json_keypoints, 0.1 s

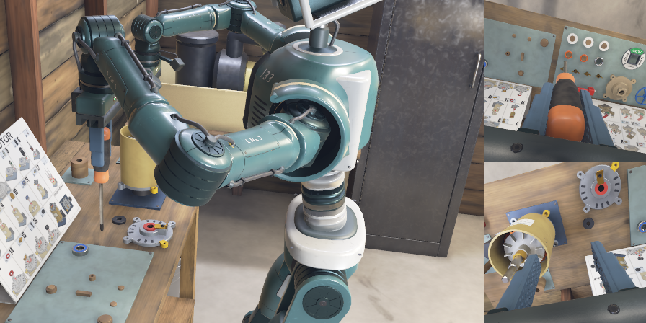R 441 -252 318, -1 -1 -100, 0 100 -1, 59. L 383 299 444, 2 0 -100, 1 100 0, 29. Base. Camera 63 1249 921, 7 -90 -43, -99 -11 7
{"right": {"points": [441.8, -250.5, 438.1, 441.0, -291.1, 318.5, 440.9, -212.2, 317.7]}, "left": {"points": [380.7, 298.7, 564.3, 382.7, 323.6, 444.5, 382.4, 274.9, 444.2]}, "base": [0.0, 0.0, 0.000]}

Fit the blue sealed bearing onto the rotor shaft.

{"right": {"points": [441.7, -250.5, 412.1, 441.1, -291.1, 292.5, 440.9, -212.2, 291.7]}, "left": {"points": [380.7, 298.7, 538.3, 382.6, 309.6, 418.4, 382.5, 288.9, 418.3]}}
